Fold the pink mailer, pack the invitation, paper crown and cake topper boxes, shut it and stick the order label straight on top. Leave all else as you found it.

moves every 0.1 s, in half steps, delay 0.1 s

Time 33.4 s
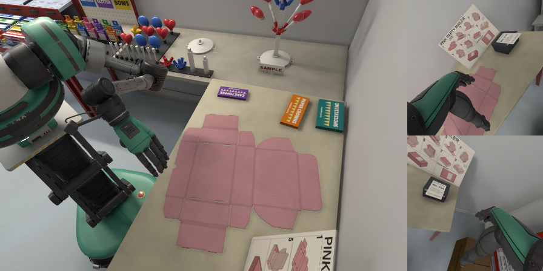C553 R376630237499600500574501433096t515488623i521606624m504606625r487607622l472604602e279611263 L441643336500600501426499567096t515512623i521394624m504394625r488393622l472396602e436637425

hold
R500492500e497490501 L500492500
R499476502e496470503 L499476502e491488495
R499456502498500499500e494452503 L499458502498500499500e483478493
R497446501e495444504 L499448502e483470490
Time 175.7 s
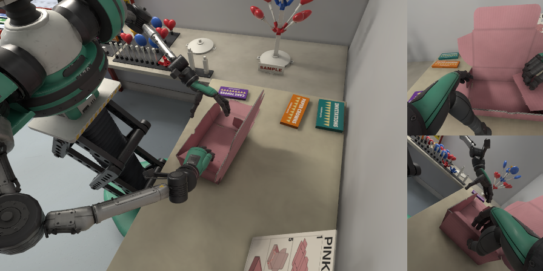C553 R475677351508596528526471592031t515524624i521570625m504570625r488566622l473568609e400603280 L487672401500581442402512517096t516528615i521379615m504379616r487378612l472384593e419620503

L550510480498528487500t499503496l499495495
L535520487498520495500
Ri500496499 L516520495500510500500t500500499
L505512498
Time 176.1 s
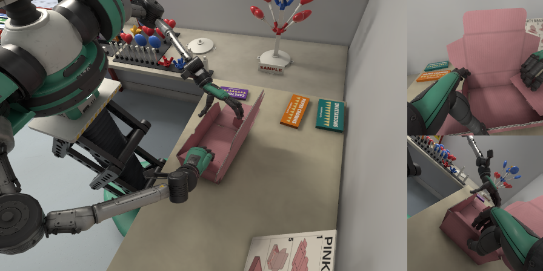C553 R475677351508596528526471592030t515525624i521570625m504570625r488566622l473568609e400603280 L495675398495581441407518532096t515533610i521374610m504373611r487373608l470378588e430616501

Rt501505499 L502504501502500501500
Lt499499501
Rt501504499i500497499 L500502500
Lt498498501
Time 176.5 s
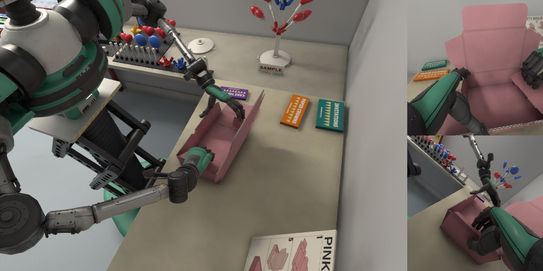C553 R475677351508596528526471592030t515525624i521570625m504570625r488566622l473568609e400603280 L495676398494581442407516533096t516534609i521374610m504373611r487373608l470378587e431616501

R502500501500504500500 L497506501501500503500
R502498501497510501500 L497510501501500507500t497498502
R502498501497514501500 L498512503502500508500
R503498502497514501500 L495512504502500505500
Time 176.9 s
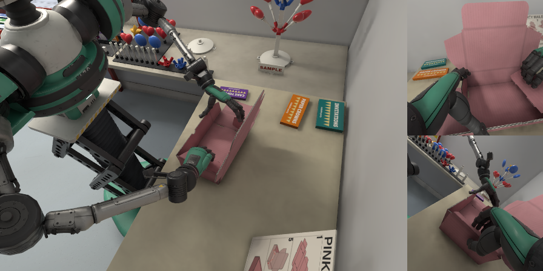C553 R475677351509596527530472591030t516525624i521569625m504570625r488566622l473568609e400602280 L494677398491581442407513533096t516533609i521374610m504373611r487373608l470378587e432615501

R504498500497514501500i500498500 L494514506502500505500t498498501
R504498500497514501500 L493516505502500505500t497498501
R503498499497514501500 L493516505503500506500
R504500500497514501500t501503500 L494516503t496498501m498501501
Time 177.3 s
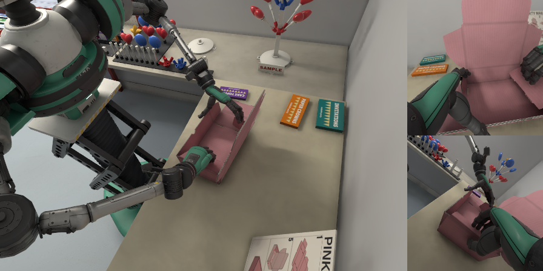C553 R475677351511596524539473588029t516525624i521569625m504570625r488566622l473568609e399599279 L493679399488581443406509533096t516533610i521374610m506373611r487372607l470378587e433614501

R504500500497514501500i500499500 L496514503502500505500t497498501
R504500500497512501500 L496514503502500505500m496501501r501502501
R502500501499508502500
Rt500502500 Lt499498501m495501501r502503502
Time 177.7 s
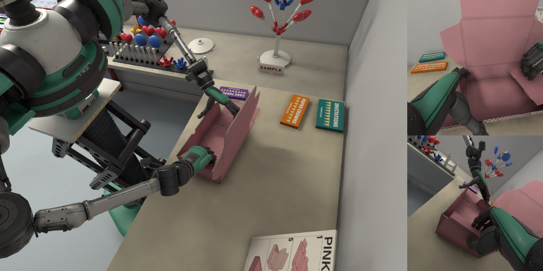C553 R476677351512597521547475585029t516525624i521569625m504570625r488566622l473568609e400596278 L492680399486582444406507533096t514533610i521374610m507373611r486371606l470378587e433614501

Ri499500500
Lm494500500
Lr503504503
Rt500502499 Lt500499501m493500500
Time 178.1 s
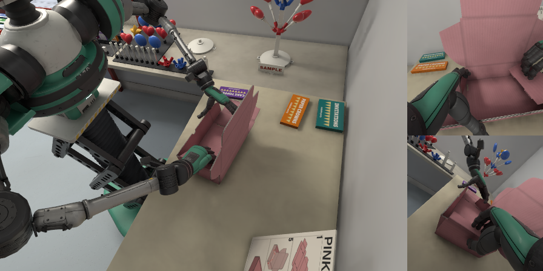C553 R476677351512597521548475584030t516525624i520569625m504570625r488566622l473568609e400596278 L492680399487582444406507533096t514532610i521374610m506374612r486371607l470378587e433614501

Lm493500500
R504504500i501500500 Lr503505503
Lm492499499r504505503
Ri501501500
Lt500499500m492499499r504505503
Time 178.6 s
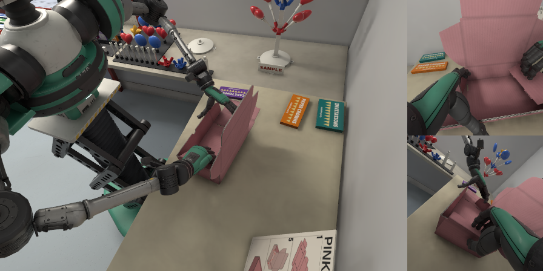C553 R476677351512597521548475584030t516525624i521570625m504570625r487566622l473568609e400597278 L492680399487582444406507533096t515533610i521374610m506374612r486372607l470378587e433614501

Lm491499499
Lr505506503
L500508500t501500500i500505504m496504504r503508505l501505505
Rt500501500 L503506502i500511508m498509508r502512509l502510509
L506504501i500512509m498511509r502513509l501511510
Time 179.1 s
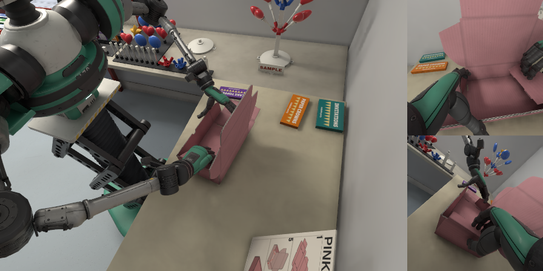C553 R476677351512597521548475584031t516525624i521570625m504571625r487566622l473568609e400597278 L492680400487582444406507533096t515533609i521378614m506378615r486375610l471383592e433614502

L509502500i500512508m498512508r501513509l501509508
L508502502500500504500t499496503i500503502m497500500r501507504l500502502
L508504502t499494504i500498498m497498498
Rt499501500r500500499 L506504501t499492505i500500499m497500499r501505503l500501501
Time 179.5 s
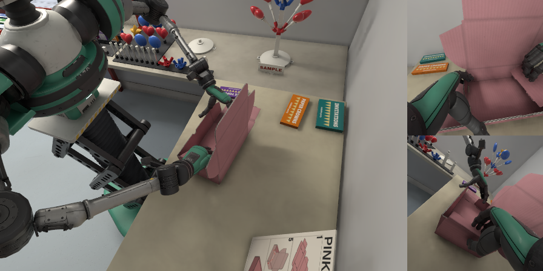C553 R476677351512597521548475584031t516524624i521570625m504571625r487566622l473568609e400597278 L494679400487582444406508533096t516531611i521387620m507385620r486382616l472390598e434613501

L509502500501500503500t499493505r501507504l500502501
L509502500
Rr500500501 L510502499
Ri499500500 L508502498499500502500t499496501i500502501m497500500r502507503l500502501
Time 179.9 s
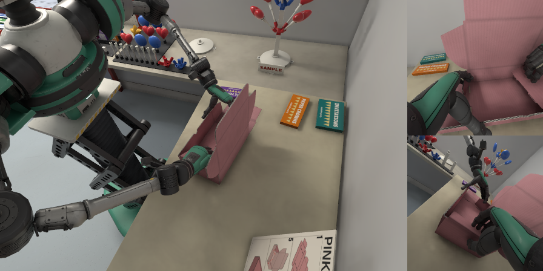C553 R476677351512597521548475584031t515524624i521571625m504571625r487566621l473568609e400597278 L496679400487582444406508533096t515525616i521388620m507389621r486384618l472392600e435613501

L507502499t500496502i500503502m497500501r502508503l500502502
L504502500t500496502l500502502
Ri500499500 Li500502501m497500501r502508503l500502502
Lt500496501i500503501m497500501r502508503l500503502
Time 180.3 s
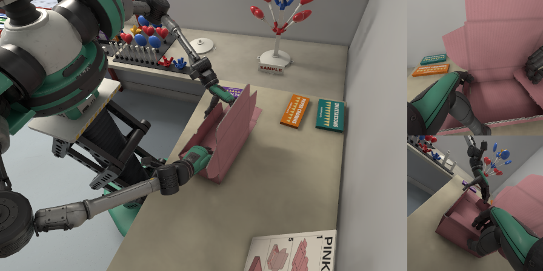C553 R476677351512597521548475584031t515524624i520571625m504571625r487566622l473568609e400597278 L497679400487582444406508534096t515521618i521391622m507392623r486387619l472394601e435612501

Rt500501500 Lt500496502i500503502m497501501r502508503
Lt500495502i500503502
Lt500495503i500503502m497501501r502508502l500501501
Lt500493502i500505501m497502501r502508502
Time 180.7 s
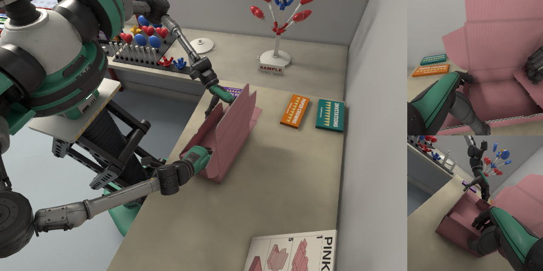C553 R476677351512597521548475584031t515525624i521570625m504571625r487566622l473568609e400597278 L497678400487582444406508534096t515517620i521394624m507393624r486389620l472397603e435612501

Rr500500499 Lt500492503i500505502m497503502r502509502l500502501
Lt500490503i500507503m497506502r502509502l500502501
Ri501500500 Lt500487504i500507503m497507501r502512502l500504502
Lt500487504i499507502m496507501
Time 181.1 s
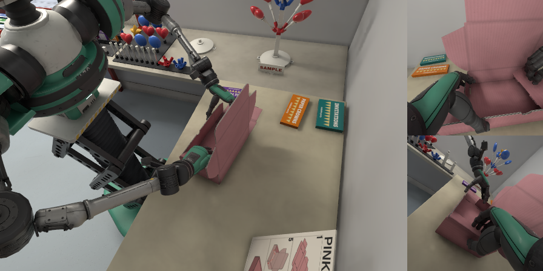C553 R476677351512597521548475584031t515525624i521570625m504571625r487566621l473568609e400597278 L497678400487582444406508534096t515512622i521401626m508396625r486394621l472400604e436612501

Rr500500501 Lt500487503
Lt500492502i499500500m496503500
R502502501497500501500t500507499i499496499m500498499r500499501l499499500 Lt500497501i500495499m496501500
R506506501495502504500m500499500r500499500 Lt500499500i501494498
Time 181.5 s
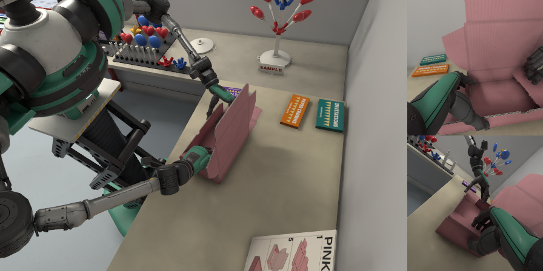C553 R476677351512597521548476584030t515525624i521570625m504571625r487566622l473568609e400596278 L497678400487582444406508534095t515511623i520404627m508399625r486396621l472402605e436612501

R508510502492504507500t500506499m500498500 Lt501500500i501495499m496500500
R506512501490502506500i500498500m500499500r500498499 Lt501501500i500496499
R504512500487500507500 Lt500502499
R503514499489500508500t500506499i500498500m500499500l500499500 Li500497499m496499500
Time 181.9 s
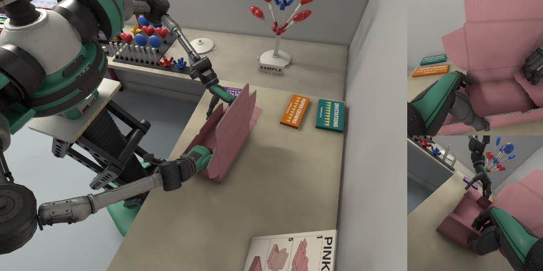C553 R477679351509599514550483585026t515527624i521568625m504569625r488565621l472568609e405592280 L497678400487582444406508534096t515514622i521400626m508399625r486396621l472402605e436612501

R502512501489500508500t500506499 Lm496500500r502507501l500501501
R500512500490500506500t500507499i500497500m500498500
R501510498490500506500t501508499i500497500l500499500
R501510498493500505500t501509498i500496499m500498499l500498500
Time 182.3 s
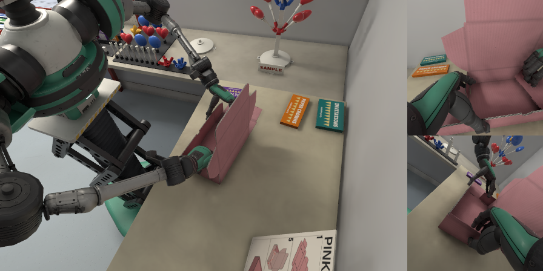C553 R477680350504600507550491586021t515530623i521566625m504567625r487564621l472567609e410587283 L497678400487582444406509534096t515515621i521401626m508399625r486397621l472403606e435612501

R500508500494500503500t501510498i500495499m500497500r500499500
Rt500510498i500495499r500498500l500498500
Rt500510497i500494499m500497500 Lt501500500
Rt501513496i500493498m500496499r500498500l500498500
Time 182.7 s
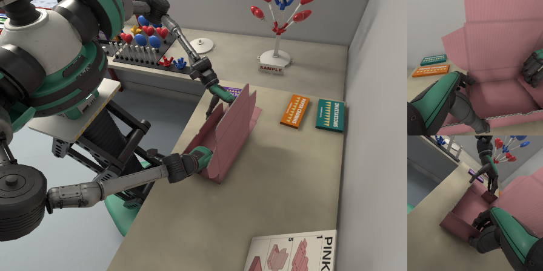C553 R477681350503600504550494586018t515532623i521564625m504565625r487564621l472564609e411585284 L497678400487582444406509534096t515515621i521401626m508399625r486397621l472404607e435612501

Rt501514496r500497499
R502504501t501515495i500492498 Li500495498m496494499r502503501l500497499
Rt501516495m500496499 Li500497499m496499500r502507501l500499500
Rt501517494i499491498 Li500492497m496493499r502495500l500490495
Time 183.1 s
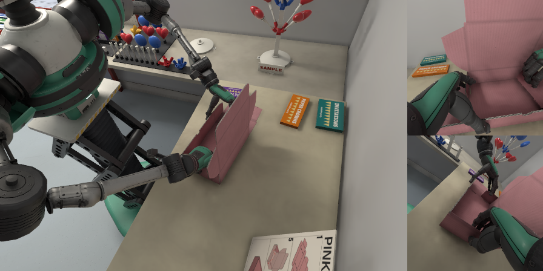C553 R477681350503600504550495586016t515532623i521563625m504564625r487563621l472563609e411585284 L497678400487582444406509534096t515515621i521400626m508398625r486396620l472402606e435612501

Rt501518494m500495498 L500506500
Rt502520493i499490497l500499500
Rt502520493i500489497m500494498r501497500 Lt500499501i500494498m497496499r502499500
Rt502519494 Lr503500500
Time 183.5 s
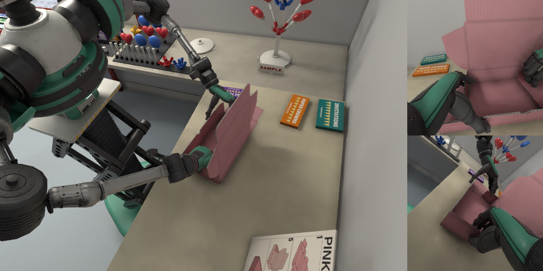C553 R477681350503600504550495586015t515534623i521563625m504564625r487563621l472562609e411586284 L497678400487582444406508534096t515515621i521396625m508393624r486390620l472395602e435612501

Rt501517494i500490497 Lm496497500
Rt501515495m500495498r500497499 Lr503501501
Rt501517494r500496499 Lm495497500r504501501
R501506498t502524490i499486495m501493497r500495499 Lr504502501
R500508496t502525490 Lm494498499r504503501
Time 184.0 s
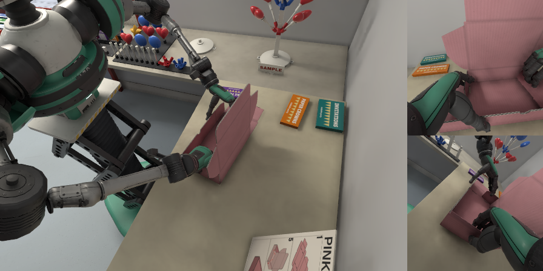C553 R477681350503600504550495586015t515534623i521563625m504564625r488562621l472562609e411586284 L497679400487582444406508533096t515514622i521392623m508391625r486389620l472395602e435612501

Rt502526489i499485495m501492497l500499500 Lr504503501
R501508494t502525490r500495498 Lm493498499
R502510492m500491497r500494498 Lm493498499r505504501
R500512491i500484494 Lm492498499
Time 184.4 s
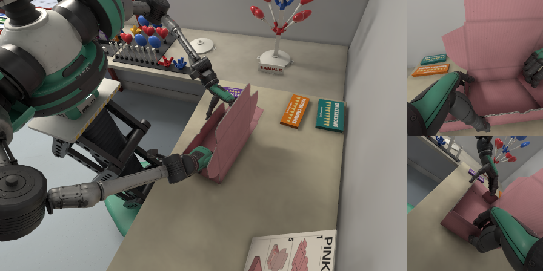C553 R477681350503600505550494586013t516535623i521563625m505563625r487562622l473561609e411586284 L497679400487582444406508534096t515514622i521392623m507392624r486389620l472395602e435612501

Lr505505501
Lm491498500
Lr506506502
Lm490498500
Lm490499499r507506502
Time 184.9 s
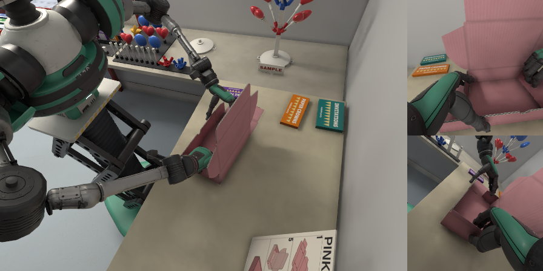C553 R477681350504600505550494586012t516536623i522563625m504563625r487562622l473561609e411587284 L497678400487582444406508534096t515514622i521392623m507391625r486389620l472395602e436612501

L497496501t500496502i500506502m495506501r503508502l500504502
L491482504m497506501r502507501
L487464507l500504503
L487452507t500502500i500504501m499504500l499505502
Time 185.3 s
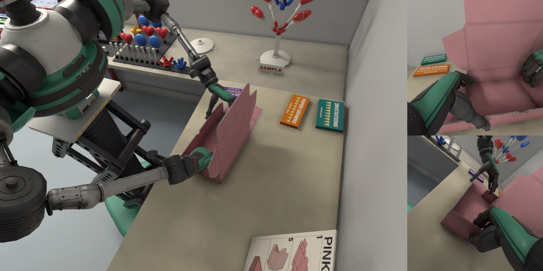C553 R477681349503600505550494586011t516536623i522563625m504563625r487562622l473561609e411586284 L495675401486582444406507533096t515511624i521398625m504397626r487395621l473401605e435609503

Rt501522491i498485495m500491496 L491448504500500500500i500506500m500504500r500506501l499504502
L495452502m500504500r500506500l500497499
L492464493503502499500i500503500m500504500r500506500l500497499
L487480479504504497500i500504500m500504500r500505500l501503501
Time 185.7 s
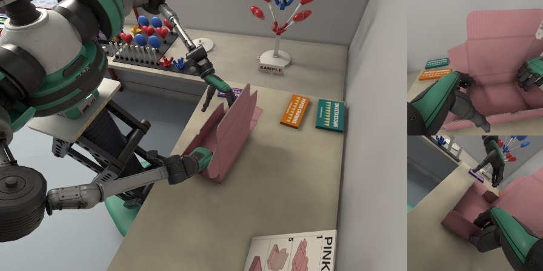C553 R477682349503600505550494586011t515536623i520563625m504563625r487562622l473561609e411587284 L493666401487582445406508534096t515514622i521404625m504402626r488402621l472401605e435603505

L480492470506504497500i500505500m500504500r500506500l500504502
L476496466506506497500m500504500r500506500
L476496466509506496500i500504500m500505500r500505500l500501501
L476496466509506496500i500504500m500505500r500505500l500504501
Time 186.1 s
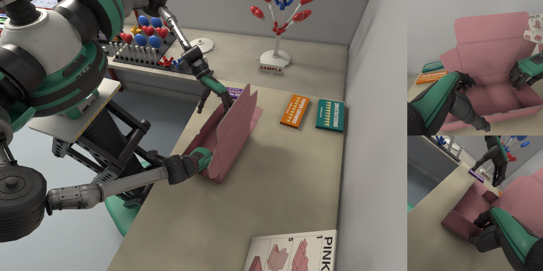C553 R477682349503600505550494586011t515536623i520563625m504563625r487562622l473561609e411587284 L489664395487585449408508537090t515513622i521409626m504407626r488409621l472405607e435608503

L476498466509504496500i500504500m500505500r500505500l500504501
L476498466509506496500i500504500m500505500r500505500l500505502
L476498466509506496500i500504500m500505500r500505500l500508501
L476496466507506495500i500504500m500505500r500505500
